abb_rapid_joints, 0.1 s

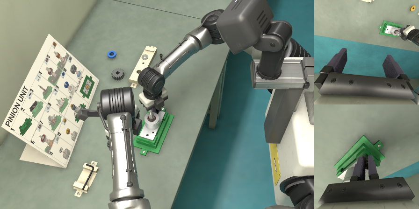R joints 46 55 -64 109 64 -87 -79, 454 -297 72, 0 0 -100, -78 -62 0, 11. L joints 98 19 -78 97 98 -99 -117, 492 6 399, 4 -8 -100, -29 -96 6, 94. Torso joints 452. Base. Camera 320 497 1285, 9 -55 -83, -100 -6 -6
T_ROB_R: MoveAbsJ [46.1,54.9,-64.0,109.3,64.0,-87.1,-79.3], vmax, fine, tool0;
T_ROB_R: g_MoveTo 11.5;
T_ROB_L: MoveAbsJ [98.5,18.6,-78.1,96.7,98.3,-98.7,-116.8], vmax, fine, tool0;
T_ROB_L: g_MoveTo 94.0;
Set_torso [452.3];
Set_base [0.0,0.0,0.0];

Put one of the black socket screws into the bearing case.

T_ROB_R: MoveAbsJ [43.3,55.2,-61.2,110.4,62.9,-87.9,-50.6], vmax, fine, tool0;
T_ROB_R: g_MoveTo 0.0;
Set_base [0.1,0.3,0.0];
